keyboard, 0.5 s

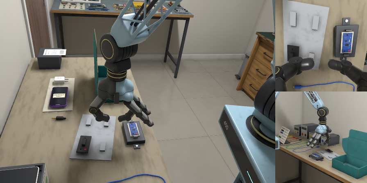R -35 527 598, -2 100 0, 99 2 11, 28, tips 0 -27 158, 30 124 157, 0 25 160, -30 125 157. Base. Camera 624, 5 55 83, 100 -9 0

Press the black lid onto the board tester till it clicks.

> a84 f43 s38 e5 l1
